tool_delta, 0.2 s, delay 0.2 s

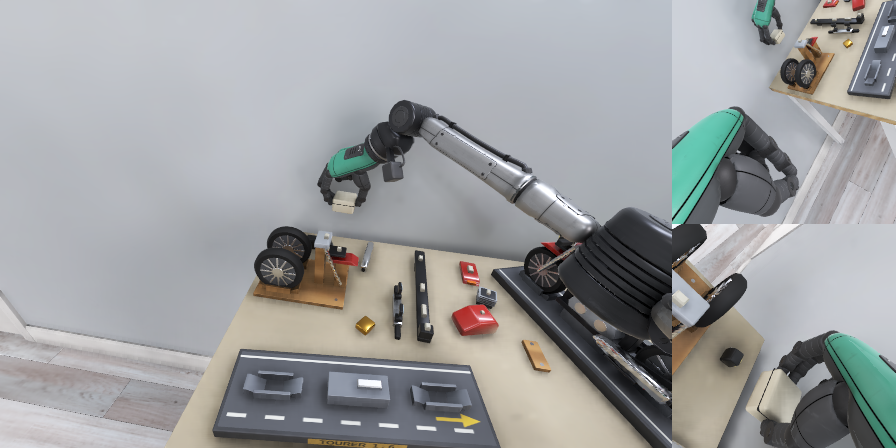R 39 294 556, 7 94 33, -98 0 20, 41, tips 15 18 124, 24 74 125, 7 74 125, -10 42 56, -22 42 51. L -375 131 165, 0 100 -1, -65 0 -76, 0, tips 15 -39 123, 18 -50 125, 6 -44 68, -10 -41 61, -22 -41 55. Base. Camera 424, 4 54 84, 100 -7 0

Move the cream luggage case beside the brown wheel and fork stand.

R557496419500500500485t501523495i499489498m500488497r500500500l500500500 L500500500t500498499i500503499m500500500r500500500l500500500 B500500500
